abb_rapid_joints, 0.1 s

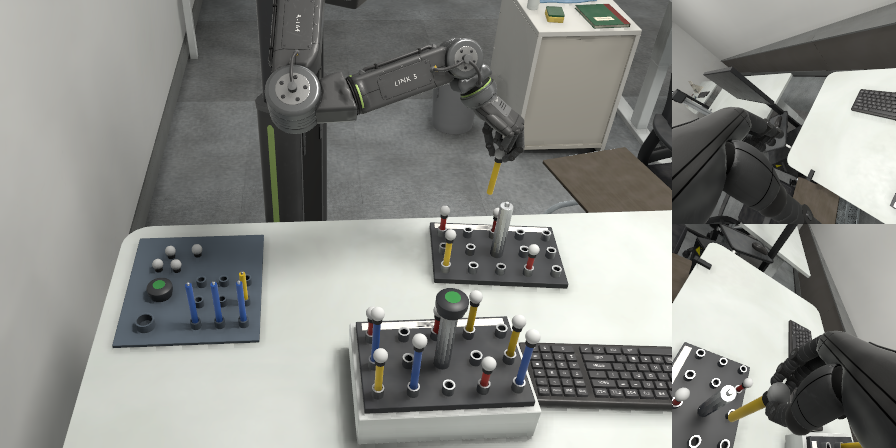R joints 19 52 -31 122 31 -74 41, 483 -245 267, 1 -1 -100, 100 6 1, 13, tips 12 26 103, 20 52 105, 4 51 105, -9 36 47, -18 35 42. L joints 124 4 -99 71 90 -81 67, 565 -67 613, 0 0 -100, -100 0 0, 81, tips 13 10 103, 18 -89 104, 3 -90 105, -11 -90 102, -24 -88 86. Torso joints 862. Base. Camera 677 -1301 957, -35 68 -64, 89 46 1
T_ROB_R: MoveAbsJ [19.2,52.4,-30.5,121.8,31.3,-74.2,41.3], vmax, fine, tool0;
T_ROB_R: g_MoveTo 12.7;
T_ROB_R: Set_thumb [11.7,26.2,103.4];
T_ROB_R: Set_index [19.8,51.9,104.8];
T_ROB_R: Set_middle [4.4,51.0,105.4];
T_ROB_R: Set_ring [-8.6,36.0,46.9];
T_ROB_R: Set_little [-18.3,35.0,42.5];
T_ROB_L: MoveAbsJ [124.4,3.6,-98.6,70.7,90.3,-81.0,67.2], vmax, fine, tool0;
T_ROB_L: g_MoveTo 80.6;
T_ROB_L: Set_thumb [12.6,10.3,103.3];
T_ROB_L: Set_index [17.8,-89.1,104.2];
T_ROB_L: Set_middle [3.3,-89.5,105.2];
T_ROB_L: Set_ring [-10.6,-90.1,102.1];
T_ROB_L: Set_little [-23.6,-87.9,85.7];
Set_torso [862.1];
Set_base [0.0,0.0,0.0];

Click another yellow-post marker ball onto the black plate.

T_ROB_R: MoveAbsJ [28.4,41.9,-40.0,112.2,28.6,-71.7,35.5], vmax, fine, tool0;
T_ROB_R: g_MoveTo 0.5;
T_ROB_R: Set_thumb [13.1,38.8,99.2];
T_ROB_R: Set_index [18.7,45.7,102.7];
T_ROB_R: Set_middle [4.9,44.5,102.5];
T_ROB_R: Set_ring [-8.7,36.2,46.8];
T_ROB_R: Set_little [-17.9,35.0,42.4];
T_ROB_L: MoveAbsJ [124.5,3.6,-98.5,70.7,90.4,-81.0,67.2], vmax, fine, tool0;
Set_base [0.1,0.1,0.0];
